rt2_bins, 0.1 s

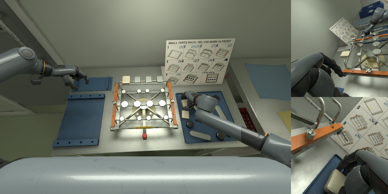R 494 -258 26, 0 0 -100, 99 15 0, 50, tips 17 13 123, 27 80 124, 6 79 124, -13 40 63. L 494 322 231, -12 -23 -97, -64 76 -11, 24, tips 17 -18 124, 26 -74 125, 6 -44 75, -13 -40 66. Base. Head 0 60. Camera 117 0 753, 50 0 -87, 0 -100 0

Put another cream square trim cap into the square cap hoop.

0 131 136 144 128 128 126 161 128 128 128 128 128 128 128 128 128 128 128 127 128 128 128 128 128 128 191 128 128 128 128 128 128 128 128 128 128 128 128 128 128 128 128 128
